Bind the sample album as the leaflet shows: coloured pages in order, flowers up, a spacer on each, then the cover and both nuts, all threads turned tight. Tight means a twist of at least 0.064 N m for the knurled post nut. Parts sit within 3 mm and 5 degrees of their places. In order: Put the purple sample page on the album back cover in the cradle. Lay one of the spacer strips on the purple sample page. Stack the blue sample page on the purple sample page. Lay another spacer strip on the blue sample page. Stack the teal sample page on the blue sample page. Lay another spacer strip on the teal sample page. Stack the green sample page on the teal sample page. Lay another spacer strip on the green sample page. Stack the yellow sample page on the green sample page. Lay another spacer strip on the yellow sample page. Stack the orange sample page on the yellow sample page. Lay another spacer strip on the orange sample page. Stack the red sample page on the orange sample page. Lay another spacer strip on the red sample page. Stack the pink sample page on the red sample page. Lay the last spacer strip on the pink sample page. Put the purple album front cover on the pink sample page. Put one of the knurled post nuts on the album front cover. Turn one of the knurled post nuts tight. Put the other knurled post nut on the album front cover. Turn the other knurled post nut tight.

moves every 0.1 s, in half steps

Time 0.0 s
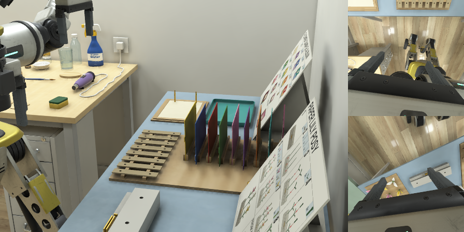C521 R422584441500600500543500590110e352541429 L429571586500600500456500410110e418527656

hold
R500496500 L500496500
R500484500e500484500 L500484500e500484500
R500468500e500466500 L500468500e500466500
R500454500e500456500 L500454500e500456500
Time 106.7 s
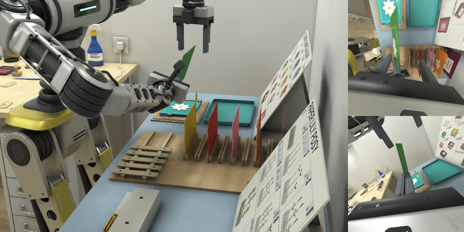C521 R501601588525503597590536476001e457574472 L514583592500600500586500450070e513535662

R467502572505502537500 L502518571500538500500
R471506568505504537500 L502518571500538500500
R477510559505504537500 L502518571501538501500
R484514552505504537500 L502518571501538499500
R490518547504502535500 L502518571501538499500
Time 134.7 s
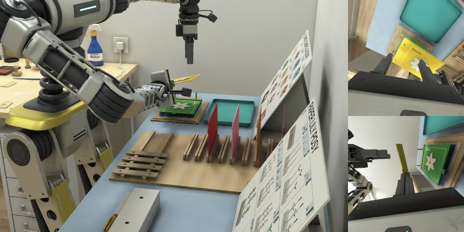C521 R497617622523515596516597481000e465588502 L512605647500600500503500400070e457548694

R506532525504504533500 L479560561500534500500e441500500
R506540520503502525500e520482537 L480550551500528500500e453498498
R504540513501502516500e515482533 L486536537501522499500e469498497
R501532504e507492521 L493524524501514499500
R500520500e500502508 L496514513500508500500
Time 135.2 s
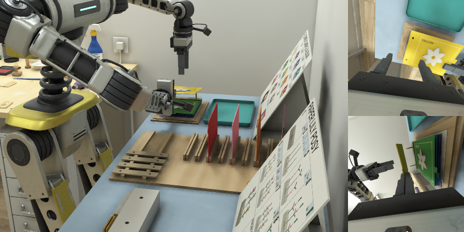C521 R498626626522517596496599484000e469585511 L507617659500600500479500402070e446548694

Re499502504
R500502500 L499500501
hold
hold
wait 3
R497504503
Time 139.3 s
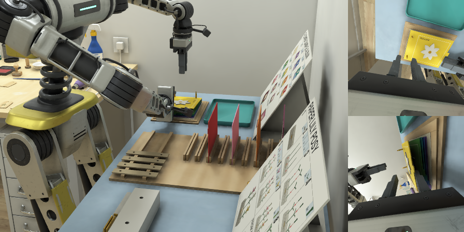C521 R498633627521524595495597477044e469585514 L507618659500600500478500402028e445548694

R487496473
R478492455
R473478448
R472444460500500497500
R475422469500498489500
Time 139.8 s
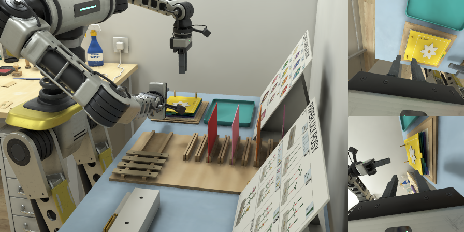C521 R491625616521524595496597477044e462590499 L507618659500600499478499402028e445548694

R483422460499496476500
R492436455497496466500e468506445
R496450453497496463500e478494452
R495458455496494462500e487482453
R497460455497494460500
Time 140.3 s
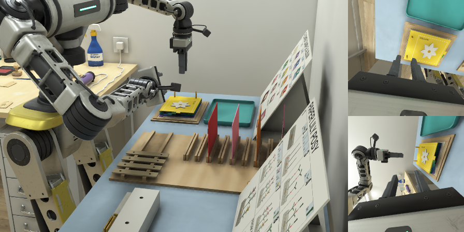C521 R489610604525520595528592473044e454592485 L507618659500600499478500402028e445548694

R497462455497496460500
R497464452496496462500
R499466448496494462500
R500468443497494463500
R503472438499494462500
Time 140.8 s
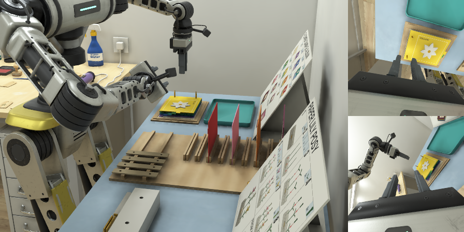C521 R489601590527514595559576473044e451581471 L507618659500600499478500402028e445548694

R506478432497494460500
R512484421496496462500
R516492408496496462500
R519500397497496463500
R522504391497494463500e468442462
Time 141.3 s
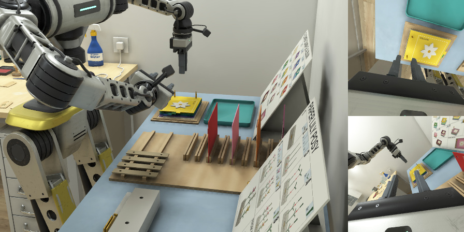C521 R493598566527507596583549473044e445564458 L507618659500600499478500402028e445548694

R523506390496494462500e470452470
R525506391496496462500e470464476
R522506391496496462500e465482479 L501500496
R522506391496496462500e470492484 L501502487
R522508397497496466500 L500508472
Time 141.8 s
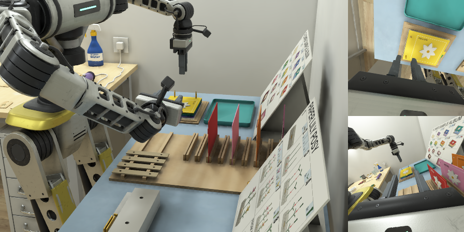C521 R498599536524502597596515476044e437555451 L507618658500600500478500402028e446548694

R520506412497496472500 L502512453
R516504434497496477500 L503516432
R510502456499498484500 L503520415
R506502475500500492500 L503522404
L500522398
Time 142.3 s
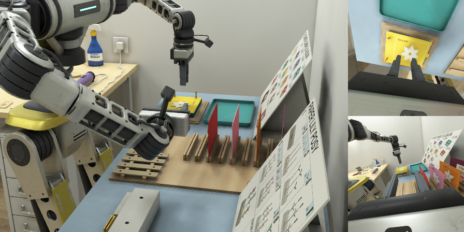C521 R501600523522500597597500478044e434557450 L508623637500600500478500402028e464548693

L493522397
R501500501500500500500 L486522395500500500500
L479520397
R500500500 L472518398e622502427
L467516401
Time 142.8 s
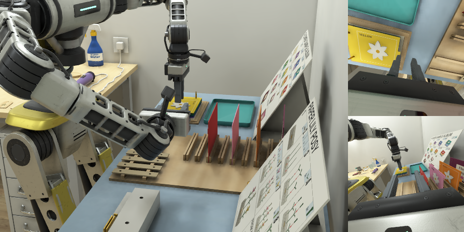C521 R501600523522500597597500478044e434557451 L502629609500600501478500403028e497548679

L467514401
L464516401
L465516399
L465514399e564526372
L465512399e549524370
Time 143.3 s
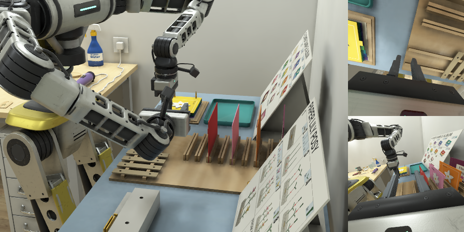C521 R501600523522500597597500478044e434557451 L493633583500600501478501402028e521554648

L467510398
L467510398
L468510399
L469510401
L472508409
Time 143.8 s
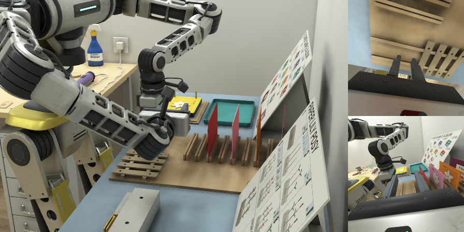C521 R501600523522500597597500478044e434557451 L484636556500600501478501402028e525562615

L475506424
L482504442
L489504460
L494502477
hold
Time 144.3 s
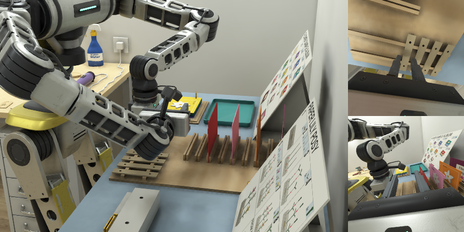C521 R501600523522500597597500478044e434557451 L480637544500600501478501402028e522565601

L499500499
hold
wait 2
L500508500
L500516500
L501528499
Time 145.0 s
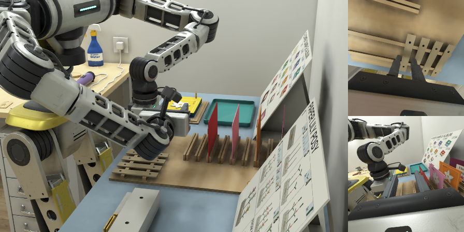C521 R501600523522500597597500478044e434557451 L480638544500600500478500402028e522566601

L503534500
L501530499
L500520500
L500510500
hold
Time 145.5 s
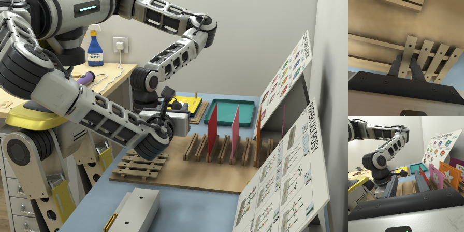C521 R501600523522500597597500478044e434557451 L481645544500600500478500402028e520569601

hold
hold
L500500500499500499472
hold
L500500500500500500500
hold
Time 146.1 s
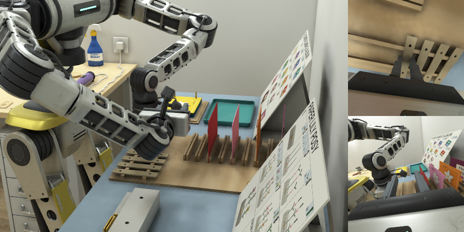C521 R501600523522500597597500478044e434557451 L481645544500600500478500402021e520569601

hold
hold
L501496501
L503488506
L506478517
L511470534
